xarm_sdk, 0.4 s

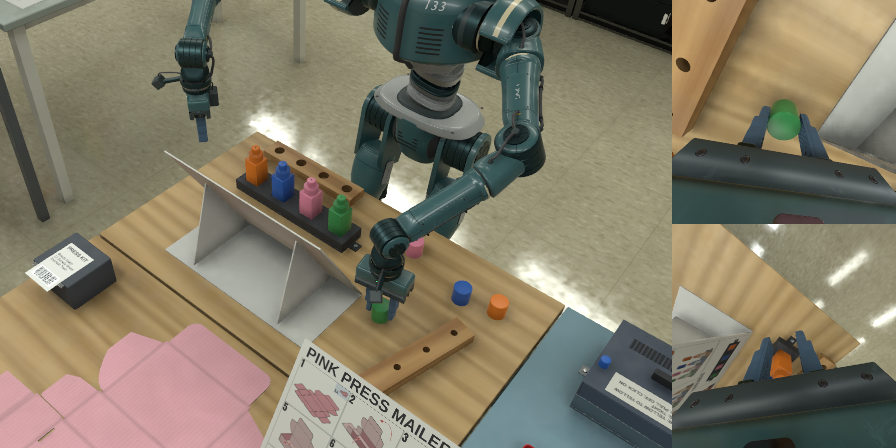R 498 -299 1011, 0 2 -100, -64 -77 -1, 33. L 558 287 884, 0 1 -100, 17 -99 -1, 39. Base. Camera 1377 774 2050, -57 -43 -70, -63 77 4
right.set_servo_cartesian([497.9, -299.1, 1011.3, -179.4, 0.7, -39.7])
right.set_gripper_position(254)
left.set_servo_cartesian([558.5, 287.2, 884.2, -179.5, 0.0, 9.7])
left.set_gripper_position(300)
base.move(0.0, 0.0, 0.0)

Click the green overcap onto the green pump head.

right.set_servo_cartesian([497.3, -299.0, 1011.7, -179.4, 0.7, -39.7])
left.set_servo_cartesian([528.7, 238.6, 957.3, -179.5, 0.0, 9.8])
left.set_gripper_position(3)
base.move(0.2, 0.2, 0.0)
